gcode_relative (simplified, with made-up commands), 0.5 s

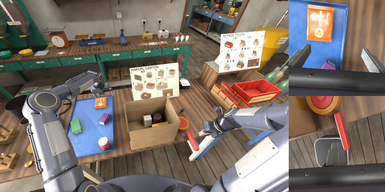R 372 -326 973, 17 26 -95, 0 -97 -26, 0. L 676 299 981, 27 5 -96, 22 -97 1, 110. Base. Head 0 45. Camera 55 0 1594, 71 0 -71, 0 -100 0

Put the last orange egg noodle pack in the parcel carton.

T1 G91 G1 X0.1 Y0.5 Z0.1
T2 G91 G1 X30.9 Y60.5 Z-47.1 A0.4 B-0.7 C-0.1 S110.0
